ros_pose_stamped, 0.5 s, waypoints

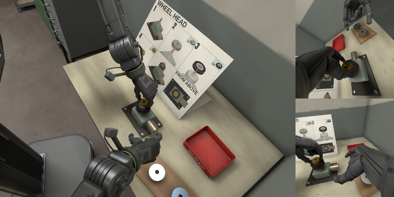R 467 -172 943, 11 70 -71, 99 -16 0, 45, tips 12 0 104, 13 79 105, 5 37 62, -8 34 55, -18 33 50. L 497 -39 914, -2 2 -100, -65 76 3, 13, tips 10 -22 104, 12 -59 105, 6 -37 54, -8 -34 49, -18 -33 44. Base. Camera 374 -377 1458, 21 53 -82, 96 -25 9
right_pose: {position: {x: 0.4667, y: -0.1715, z: 0.9425}, orientation: {x: -0.703, y: -0.600, z: -0.292, w: 0.248}}
right_gripper: {position: 0.0448}
right_thumb: {thumb_x: 0.0123, thumb_y: 0.0003, thumb_z: 0.1044}
right_index: {index_x: 0.0127, index_y: 0.0786, index_z: 0.1049}
right_middle: {middle_x: 0.0050, middle_y: 0.0368, middle_z: 0.0623}
right_ring: {ring_x: -0.0084, ring_y: 0.0337, ring_z: 0.0553}
right_little: {little_x: -0.0180, little_y: 0.0331, little_z: 0.0500}
left_pose: {position: {x: 0.4968, y: -0.0393, z: 0.9136}, orientation: {x: 0.349, y: -0.937, z: -0.012, w: 0.005}}
left_gripper: {position: 0.0131}
left_thumb: {thumb_x: 0.0099, thumb_y: -0.0220, thumb_z: 0.1040}
left_index: {index_x: 0.0124, index_y: -0.0586, index_z: 0.1049}
left_middle: {middle_x: 0.0056, middle_y: -0.0369, middle_z: 0.0539}
left_ring: {ring_x: -0.0080, ring_y: -0.0339, ring_z: 0.0488}
left_little: {little_x: -0.0178, little_y: -0.0330, little_z: 0.0441}
base: {forward: 0.0000, left: 0.0000, turn_left: 0.000}

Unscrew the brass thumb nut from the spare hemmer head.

right_pose: {position: {x: 0.4659, y: -0.1704, z: 0.9431}, orientation: {x: -0.703, y: -0.600, z: -0.292, w: 0.248}}
right_gripper: {position: 0.0447}
right_thumb: {thumb_x: 0.0123, thumb_y: 0.0004, thumb_z: 0.1044}
right_index: {index_x: 0.0127, index_y: 0.0787, index_z: 0.1049}
right_middle: {middle_x: 0.0050, middle_y: 0.0368, middle_z: 0.0616}
right_ring: {ring_x: -0.0085, ring_y: 0.0337, ring_z: 0.0545}
right_little: {little_x: -0.0175, little_y: 0.0332, little_z: 0.0493}
left_pose: {position: {x: 0.4980, y: -0.0395, z: 0.9147}, orientation: {x: 0.825, y: -0.566, z: -0.003, w: 0.001}}
left_gripper: {position: 0.0000}
left_thumb: {thumb_x: 0.0159, thumb_y: -0.0390, thumb_z: 0.0990}
left_index: {index_x: 0.0150, index_y: -0.0409, index_z: 0.0998}
left_middle: {middle_x: 0.0056, middle_y: -0.0376, middle_z: 0.0527}
left_ring: {ring_x: -0.0090, ring_y: -0.0356, ring_z: 0.0468}
left_little: {little_x: -0.0180, little_y: -0.0347, little_z: 0.0426}
base: {forward: -0.0001, left: -0.0001, turn_left: 0.000}
